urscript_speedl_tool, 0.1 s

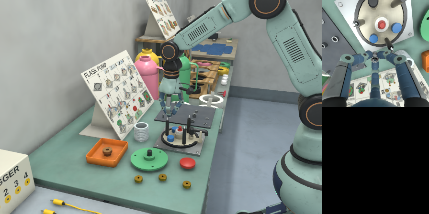R 43 469 992, -1 100 1, -95 -1 -33, 14, tips 0 -16 146, 12 7 147, -13 7 146. Base. Camera 568, 1 41 91, 100 -1 0

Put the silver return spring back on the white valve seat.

speedl(in_tool([0.169, -0.055, -0.024, 0.00, 0.00, 0.00]), a=5)
rq_move(255)
set_thumb([0.000, 0.000, 0.000])
set_index([0.000, 0.000, 0.000])
set_middle([0.000, 0.000, 0.000])
set_base([0.000, 0.000, 0.00])
